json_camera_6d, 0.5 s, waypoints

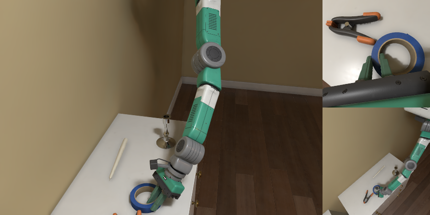R -29 323 948, -54 83 16, -47 -45 76, 18. Camera 785, 0 -86 -51
{"arm": {"position": [-0.029, 0.323, 0.948], "rotation": [-0.704, -0.332, -0.627, -0.466, -0.450, 0.762], "gripper": 0.018}}

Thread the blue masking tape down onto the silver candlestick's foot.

{"arm": {"position": [-0.025, 0.270, 0.937], "rotation": [-0.704, -0.336, -0.626, -0.463, -0.451, 0.763], "gripper": 0.001}}
